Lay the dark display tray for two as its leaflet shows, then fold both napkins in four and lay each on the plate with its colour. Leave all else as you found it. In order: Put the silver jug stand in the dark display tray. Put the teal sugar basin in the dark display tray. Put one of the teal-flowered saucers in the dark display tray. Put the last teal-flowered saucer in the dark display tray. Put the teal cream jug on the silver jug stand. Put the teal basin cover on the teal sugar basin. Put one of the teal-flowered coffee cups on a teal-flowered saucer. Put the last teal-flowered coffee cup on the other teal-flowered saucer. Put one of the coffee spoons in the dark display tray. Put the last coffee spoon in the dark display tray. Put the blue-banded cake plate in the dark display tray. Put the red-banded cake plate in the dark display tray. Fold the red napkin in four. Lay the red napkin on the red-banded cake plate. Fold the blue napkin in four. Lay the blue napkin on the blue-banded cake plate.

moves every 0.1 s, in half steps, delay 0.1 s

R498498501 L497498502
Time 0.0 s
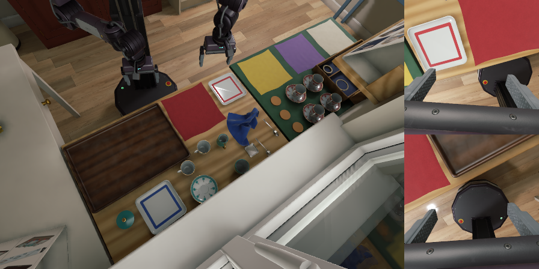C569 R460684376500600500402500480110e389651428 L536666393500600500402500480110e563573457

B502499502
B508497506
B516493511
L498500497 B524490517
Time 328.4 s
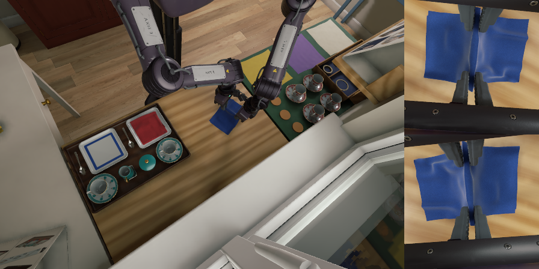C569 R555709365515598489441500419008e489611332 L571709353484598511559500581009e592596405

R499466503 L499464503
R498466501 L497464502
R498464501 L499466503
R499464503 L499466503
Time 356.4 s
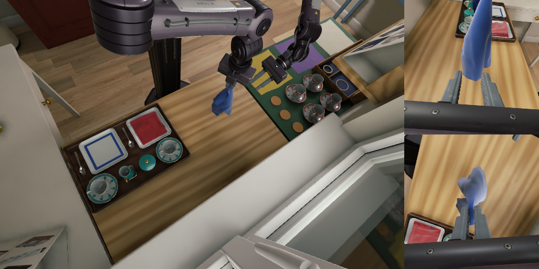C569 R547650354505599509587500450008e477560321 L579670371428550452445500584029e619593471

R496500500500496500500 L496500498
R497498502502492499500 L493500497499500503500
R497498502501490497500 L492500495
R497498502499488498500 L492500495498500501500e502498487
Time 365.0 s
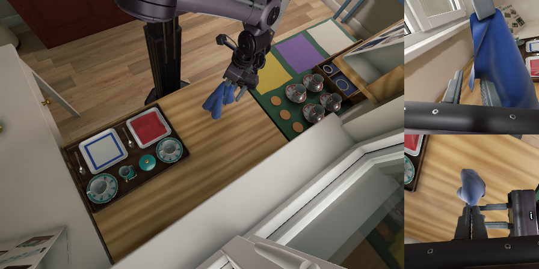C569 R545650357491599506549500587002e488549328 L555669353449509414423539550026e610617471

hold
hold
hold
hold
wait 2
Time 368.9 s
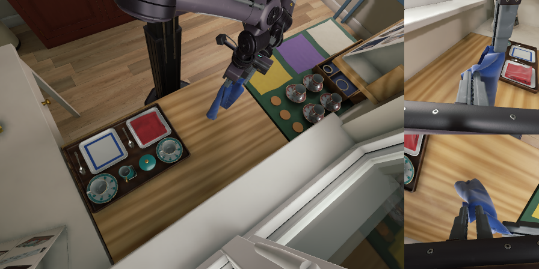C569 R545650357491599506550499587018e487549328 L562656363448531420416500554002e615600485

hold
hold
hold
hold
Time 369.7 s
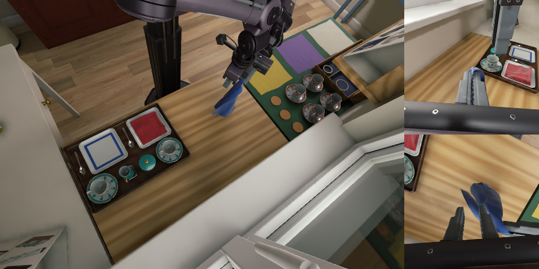C569 R545650358491599506549500587022e488549328 L562656363448531420416500554002e615600485

R489496490501506502503 L499488510506500494500
R483492484502512503500 L501482513509498492500
R479490478503518505505 L502478518514500492500
R476492472503520505500 L502474518515500491500
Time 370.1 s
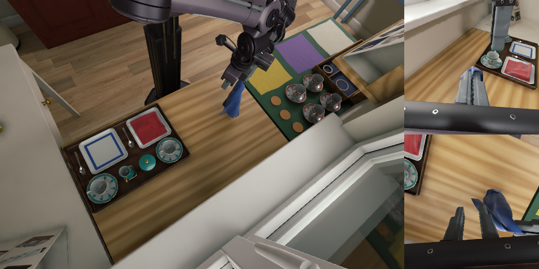C569 R542649355489599507555500584024e486549328 L563653366450538422416500554002e615597487

R476494472505522504500e477498493 L503474517515500491500
R478498476506522506500e481502493 L502476518515500491500
R482504478509522506500 L502476518515500491500
R486514481511526507500 L502478515515500491500
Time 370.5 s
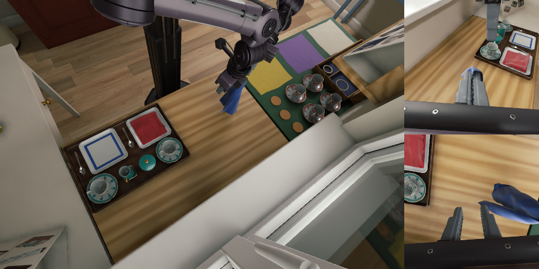C569 R538648349487598513568499573027e480550326 L564648369453550427416500554002e615591490

R490522480514528508500 L501480513514502492500
R491526482515528509500 L500480512514502492500
R491524482514530508500 L498482513515500491500
R491524482514530508500 L499484510515498491500
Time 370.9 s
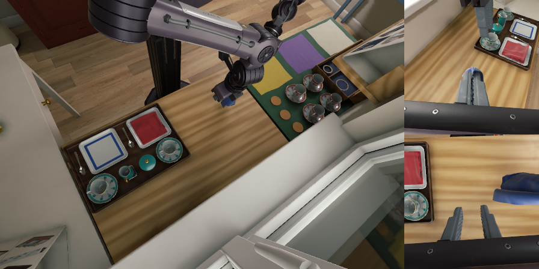C569 R537653345485595527582497557027e478555323 L565643372457560433416500554002e615588490

R491524482514528508500 L496486509514500489500
R491524482514528508500 L498486508515500491500e512486469
R492524484514530508500 L501488509515500491500
R494524483516530507500 L498488508515500491500
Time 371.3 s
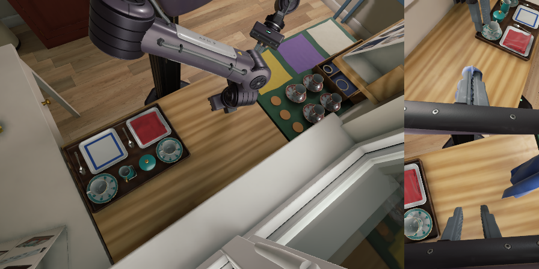C569 R535659341487590540593497537027e476562321 L565641374462571440415500553002e617585486

R494524483516530507500 L498486508515500491500
R494524487515528505500 L498486508515500491500
R499526494517526504500 L498486508515500491500
R502526499519526500500 L498486508514498489500
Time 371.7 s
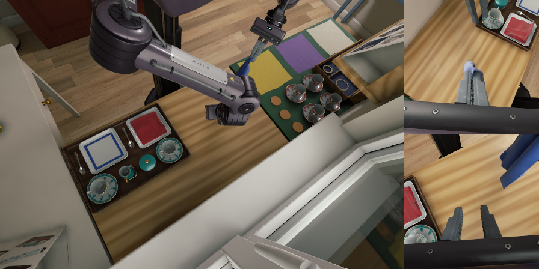C569 R535664337493584553599499515027e474569319 L565638376467579449415499553002e619583480

R505528504521526496500 L501488509514498489500
R504528507521526496500 L500490507512500493500
R504528507521526496500 L499492506509500495500
R507528507523526495500 L499494506
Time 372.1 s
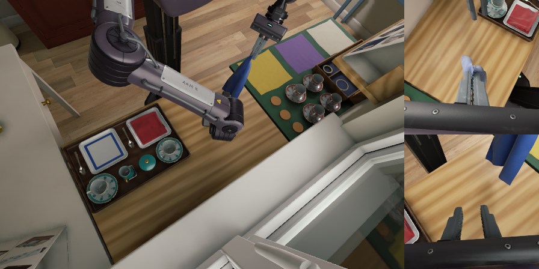C569 R536671338506575566600497495027e470578318 L565636377473586456415500553002e621580472

R507528507523524495500
R507528507521524496500
R507526507521526496500
R506526506521526496500
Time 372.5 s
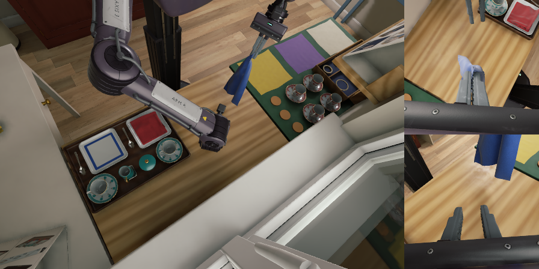C569 R538677339521562576597497476027e466588318 L566635378474587457415500553002e621580471

R507526503520524495500
R504522502517520497500
R502516503512516497500
R502510503510512496500
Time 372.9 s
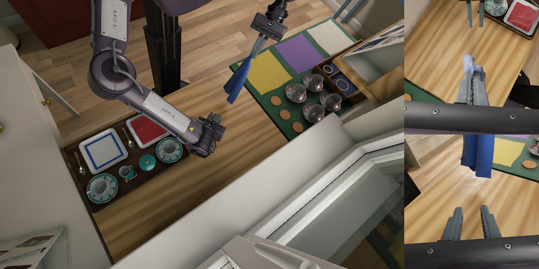C569 R539683339535550579591499460027e462598320 L565635377474587457415500553002e621580471

R502506503506508499500
R501502502
hold
hold
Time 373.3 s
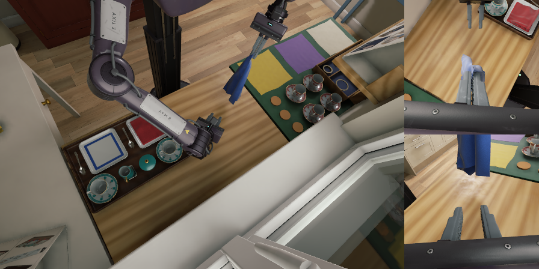C569 R540684339540547579589500455027e460601321 L566635378474587457415500553002e621580471

hold
hold
R499498503
R500498504
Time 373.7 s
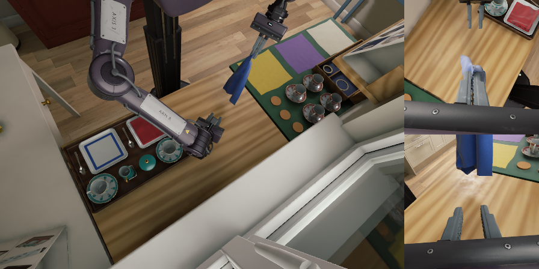C569 R540684339540547579589500455027e460601321 L566635378474587457415500553002e621580471

hold
hold
hold
hold
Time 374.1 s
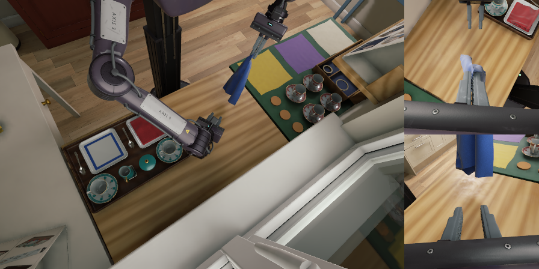C569 R540684340540547579589500455027e460601321 L566635378474587457415500553002e621580471

hold
hold
hold
hold
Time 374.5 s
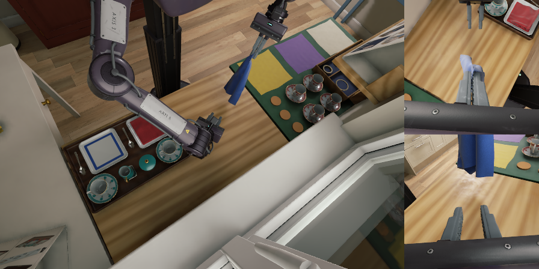C569 R540684340540547579589500455027e460601321 L566635378474587457415500553002e621580471

hold
hold
hold
hold
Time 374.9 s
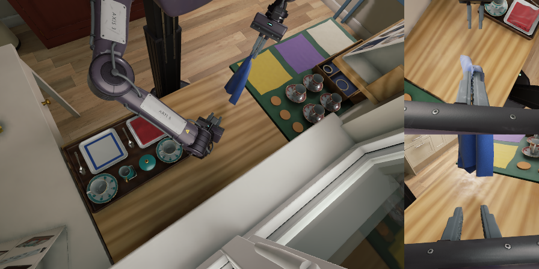C569 R540684340540547579589500455027e460601321 L566635378474587457415500553002e621580471

hold
hold
hold
hold
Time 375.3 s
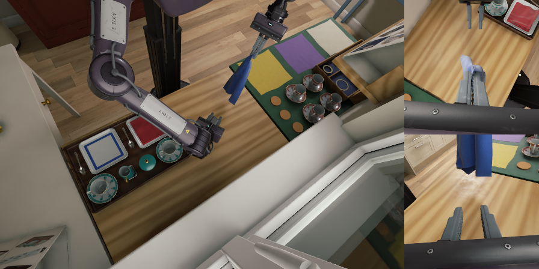C569 R540684340540547579589500455027e460601321 L566635378474587457415500553002e621580471

hold
hold
hold
hold
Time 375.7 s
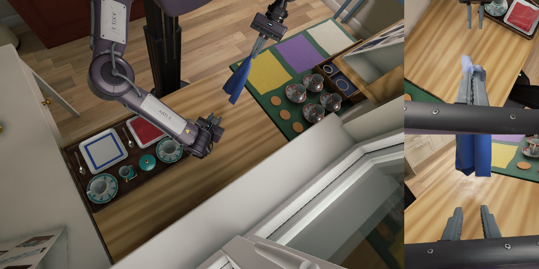C569 R540684340540547579589500455027e460601321 L566635378474587457415500553002e621580471

R499498503502500499500 L498500504500502500500
L498500504500504500500
R499500506 L498498501500506500500
R501500506502500499500 L498498501500506500500
R501500506502502499500 L498498501500508500500
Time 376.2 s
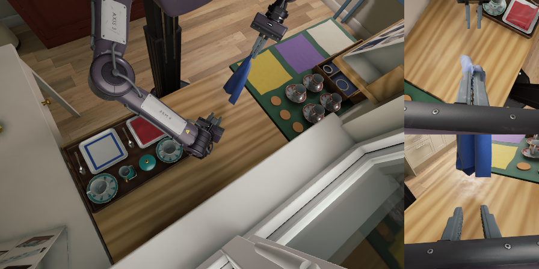C569 R540684340540546579589500455027e460601321 L565635378473587458416500555002e621580471

R501500506502502499500 L497498502500510500500
L497498502500512500500
R500498504502500499500 L497500502500514500500
R501500506 L498500501500516500500
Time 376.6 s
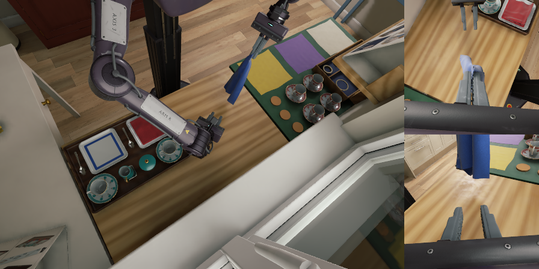C569 R541684341541545580589500454027e460602321 L565635378470587460421500561002e621580470

R501500506502502499500 L497500499500518500500
R500500504502502499500 L496498500500520500500
R499500506502500499500 L497498502500522500500
R501500506502500499500 L497498502500524500500
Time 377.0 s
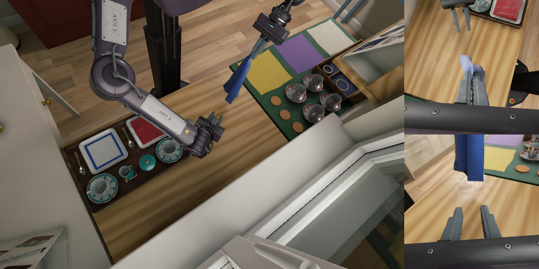C569 R541685341542543580589500454027e460603321 L565635377464587465430500571002e621580469

R501500506502502499500 L497500502500524500500
R500498504502502499500 L497500502500522500500
R500498504502500499500 L498498501500522500500
R500500504502500499500 L498498501500524500500
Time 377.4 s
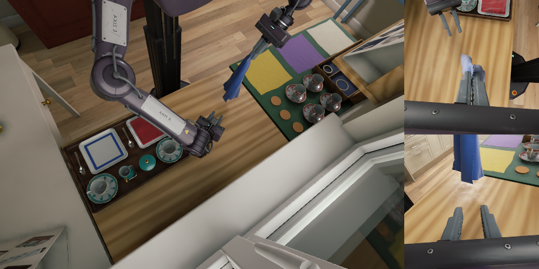C569 R542685342543542580588500453027e460604322 L565635377459586471443500582002e621580466

R501500506502500499500 L498498501500524500500
R501500506502502499500 L498498501500522500500
R500500504502502499500 L497500502500522500500e500488477
R500500504 L497500502500524500500e499478475
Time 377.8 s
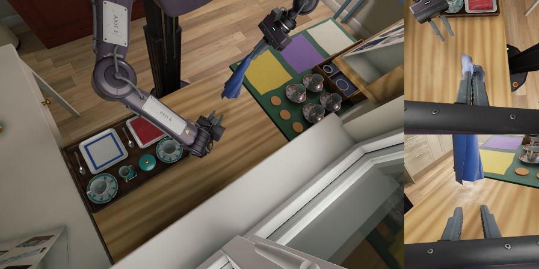C569 R542685343543541581588500453027e460605322 L565635377454586479459500591002e621579461

R500498504502500499500 L497498502499524498500e499476475
R500500504 L498498501499524498500
R500500504502502499500 L498498501500522500500e495474473
R501500506 L499500503500522500500
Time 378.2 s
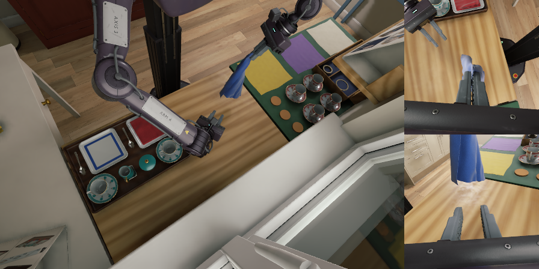C569 R543685343544539581588500453027e460605322 L564635377452587487476501597002e621575457

R500500504502500499500 L499498503500524500500e494476471
R501498506503500498500 L498498504502524499500e496472470
L498498501500524500500e493472469
R500500504502502499500 L498500501500522500500
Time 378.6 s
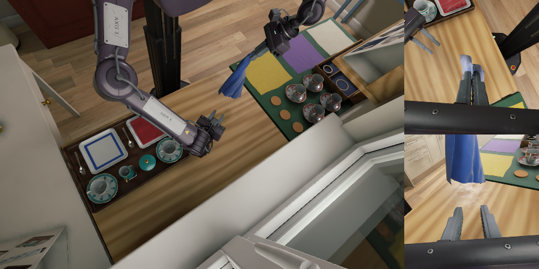C569 R543686344545537581588500452027e460606323 L564635377450587497493500600002e620569452

R501500506 L499500503500522500500e488472470
R501500506 L499498503500524500500e485462467
R500500504501500497500 L501498502499524498500
R500500504 L499500503500524500500
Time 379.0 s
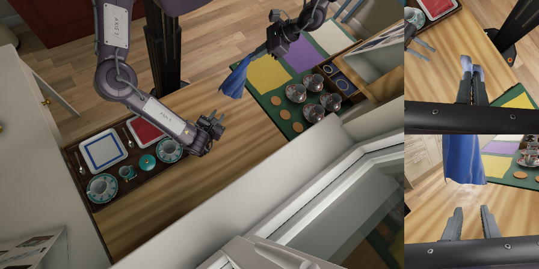C569 R544686344545536581587500451027e460607323 L564635377450586506511500599002e618563446

R501500506502502499500 L499498503500522500500e485476467
L499498503500522500500e481466469
R501500506502500499500 L499498503500522500500
R501500506502500499500 L499500503500520500500
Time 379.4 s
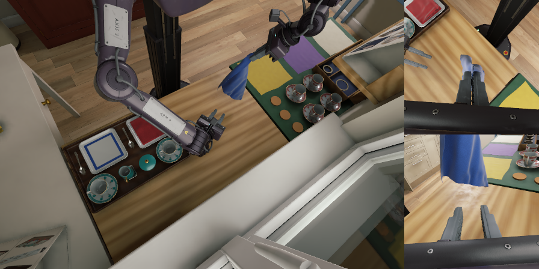C569 R544686345546535581587500450027e460608323 L564635377452586514528500596002e615557440

R501500506502502499500 L501500502499518498500
R501498506502502499500 L502498503500518500500e482478474
R501498506502500499500 L500498504500516500500
R501498506502500499500 L499500503500512500500e482480478
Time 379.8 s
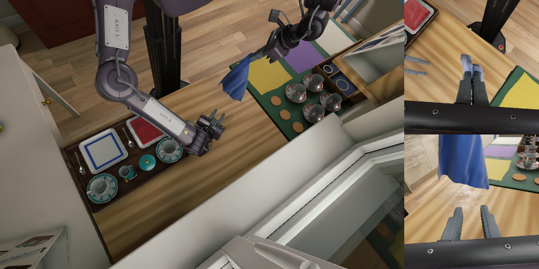C569 R545687346547533582586500450027e460609324 L565635377454587521542500591002e612553435

R501500506502502499500 L499500503500510500500
R501500506502502499500 L501498502500510500500
R500500504502500499500 L499498503500508500500
R500498504502500499500 L499498503500506500500
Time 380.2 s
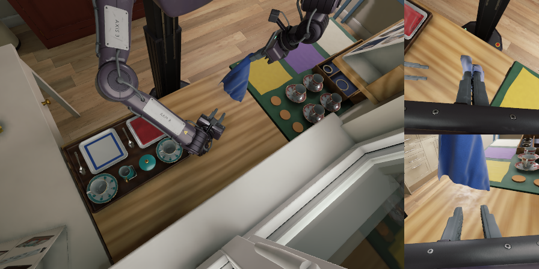C569 R545687346548532582586500449027e460610324 L565635377456586525550500587002e609550432

R500498504 L500500504500504500500
hold
hold
hold
hold
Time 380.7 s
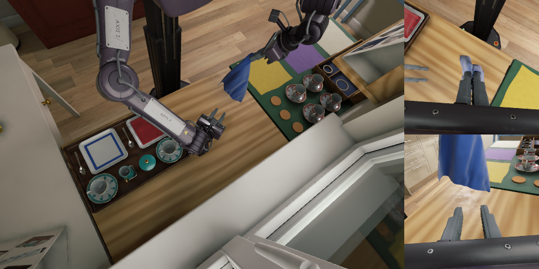C569 R545687347548531582586500449027e460610324 L565635377457586526552500585002e608550431

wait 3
R499498510502500499500
R497496518504500500500
R493494530507498500500
R492492540510496501500
R492490547512496500500
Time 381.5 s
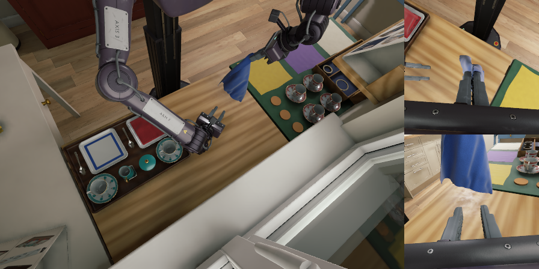C569 R545686350548528583586501450027e459611325 L565635377457586526552500585002e608550431

R491490550512498500500
R489490551513498502500
R487490552514496501500
R489490551514496501500
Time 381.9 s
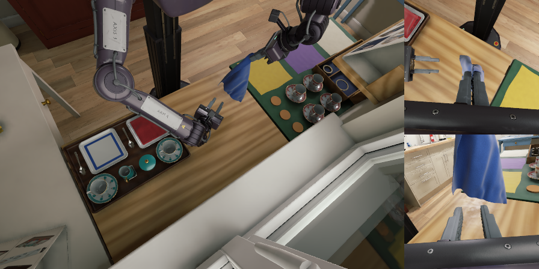C569 R543685360546521586587507452027e456614326 L565635377457586526552500585002e608550431

R491490550513496499500
R494492544512498500500
R498496534507498500500
R502498527
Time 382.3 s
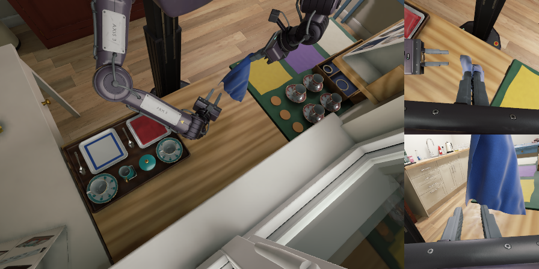C569 R541683370544512589589511455027e455617328 L565635377457586526552500585002e608550431

R504498521
R503500520
R504500518500500500500
R507500519
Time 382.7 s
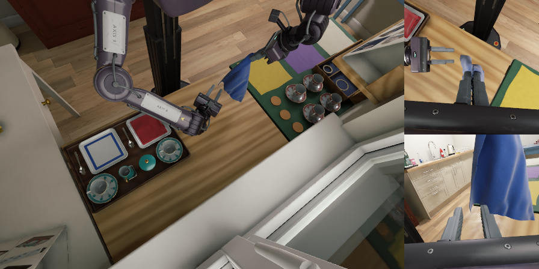C569 R542683375543511590589512456027e454619329 L565635377457586526552500585002e608550431

R507500519e510502501
R507500519e507500500
R507500519
R507502519
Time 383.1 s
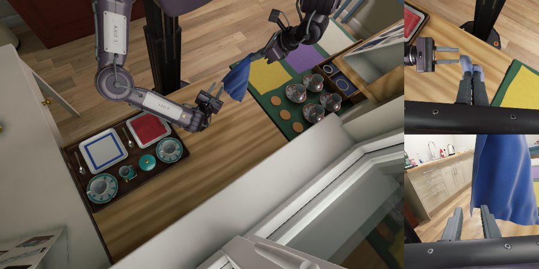C569 R543683379543511590589512456027e455620330 L565635377457586526552500585002e608550431

R507500519
R506500517
R504500514
R504500510
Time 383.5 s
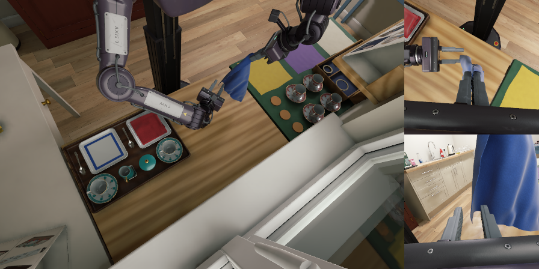C569 R545684382543510590589512456027e455621331 L565635377457586526552500585002e608550431

hold
hold
hold
R497498502500500500473
hold
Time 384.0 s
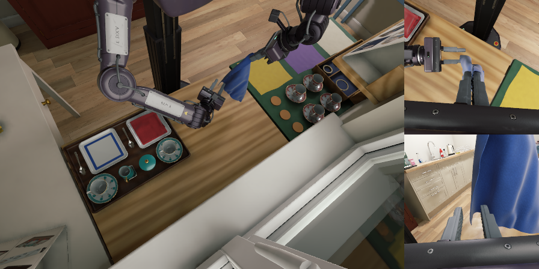C569 R546684383543511590589512456027e456622331 L565635377457586526552500585002e608550431

hold
hold
hold
hold
